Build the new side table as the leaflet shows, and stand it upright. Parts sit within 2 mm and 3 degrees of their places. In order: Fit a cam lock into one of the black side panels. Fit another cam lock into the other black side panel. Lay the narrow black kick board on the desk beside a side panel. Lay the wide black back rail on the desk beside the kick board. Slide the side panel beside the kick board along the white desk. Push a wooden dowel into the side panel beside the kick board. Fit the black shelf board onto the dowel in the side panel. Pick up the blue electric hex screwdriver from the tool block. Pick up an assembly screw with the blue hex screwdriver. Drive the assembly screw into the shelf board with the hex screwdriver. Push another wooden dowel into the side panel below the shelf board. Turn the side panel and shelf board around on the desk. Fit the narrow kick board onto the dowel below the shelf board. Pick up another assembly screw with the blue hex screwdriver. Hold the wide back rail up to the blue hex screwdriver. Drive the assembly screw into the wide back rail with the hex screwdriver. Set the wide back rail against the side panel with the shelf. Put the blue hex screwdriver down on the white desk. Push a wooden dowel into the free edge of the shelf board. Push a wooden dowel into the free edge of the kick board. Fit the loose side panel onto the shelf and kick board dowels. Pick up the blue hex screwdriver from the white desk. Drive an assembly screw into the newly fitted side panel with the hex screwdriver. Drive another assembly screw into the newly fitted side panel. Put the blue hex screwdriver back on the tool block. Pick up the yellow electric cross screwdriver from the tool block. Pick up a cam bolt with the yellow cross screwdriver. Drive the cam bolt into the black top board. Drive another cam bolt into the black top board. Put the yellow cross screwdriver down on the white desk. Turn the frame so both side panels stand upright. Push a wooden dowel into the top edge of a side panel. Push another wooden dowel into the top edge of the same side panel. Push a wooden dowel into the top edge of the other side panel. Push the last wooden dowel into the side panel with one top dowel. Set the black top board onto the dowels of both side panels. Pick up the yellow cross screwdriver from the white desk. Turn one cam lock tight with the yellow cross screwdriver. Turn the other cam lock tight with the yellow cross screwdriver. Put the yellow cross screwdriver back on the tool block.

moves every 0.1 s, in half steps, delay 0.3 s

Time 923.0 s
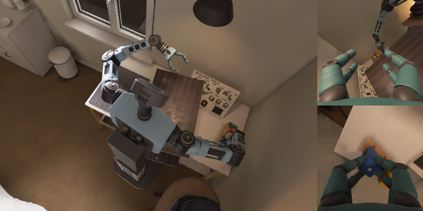C566 R658875336503600500483500598016t518483629i519515630m481518630r481481630e620768293 L557761425576532443435550442062t518539631i519461631m481462631r481539631e448776440

Ri503452455m503451452r503550454
Ri503452455m503451452r503550453
R497500500t500535477m500451456r500550456
R497508500
R497518500
R499530498
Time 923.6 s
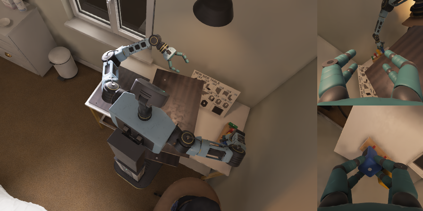C566 R658875336503600501483500598016t518483629i519515630m481518630r481481630e620768293 L557761425576532443435550442062t518539631i519461631m481462631r481539631e448776440

R497544497
R499558496
R500560494
R512506498501500502500
R513506497
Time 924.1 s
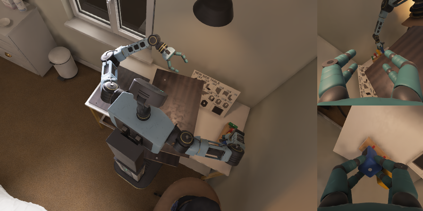C566 R658876337504600501483499598015t520485628i519515630m481518630r481482630e620769295 L555760425576532443436550442062t518539631i519461631m481462631r481539631e448776440

hold
hold
hold
hold
R499506498
